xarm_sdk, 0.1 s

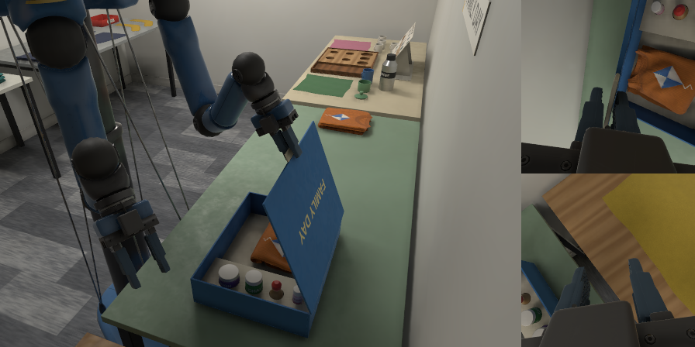R 431 -469 351, 55 -29 -79, -46 -89 0, 46. L 561 -53 398, 51 -4 -86, -86 -2 -51, 15. Base. Camera 799 -843 881, -32 77 -55, 93 37 -1
right.set_servo_cartesian([431.0, -469.3, 351.3, -179.9, -38.3, -27.6])
right.set_gripper_position(414)
left.set_servo_cartesian([561.3, -53.1, 398.0, -149.0, -2.6, -90.1])
left.set_gripper_position(133)
base.move(0.0, 0.0, 0.0)

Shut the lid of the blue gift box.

left.set_servo_cartesian([563.8, -53.4, 397.6, -149.0, -2.6, -90.1])
base.move(-2.1, 0.0, 0.0)
